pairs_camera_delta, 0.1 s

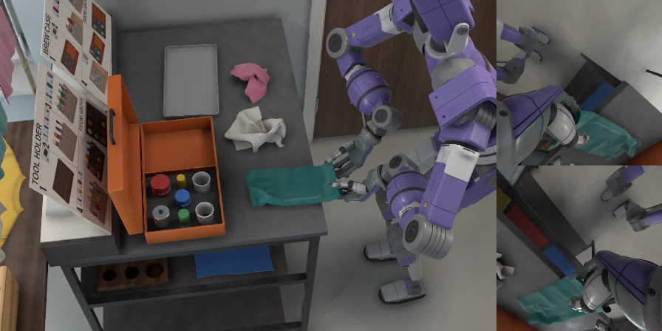R 245 -2 2086, -89 45 -9, 20 56 80, 26, tips 15 26 124, 21 67 125, 4 68 125, -12 68 122. L 257 70 2036, -96 -5 26, -20 -54 -82, 27, tips 15 -26 125, 21 -67 125, 4 -68 125, -12 -68 122. Base. Camera 2507, -2 -58 -81

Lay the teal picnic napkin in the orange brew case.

R: position x=+1 y=+2 z=+2 grip=-10 thumb thumb_x=+0 thumb_y=+5 thumb_z=+0 index index_x=+0 index_y=-3 index_z=+0 middle middle_x=+0 middle_y=-4 middle_z=+0 ring ring_x=+0 ring_y=-4 ring_z=+0 | L: position x=+0 y=+2 z=+2 grip=-10 thumb thumb_x=+0 thumb_y=-5 thumb_z=+0 index index_x=+0 index_y=+4 index_z=+0 middle middle_x=+0 middle_y=+4 middle_z=+0 ring ring_x=+0 ring_y=+4 ring_z=+0 | base forward=+0 left=+0 turn_left=+0.0
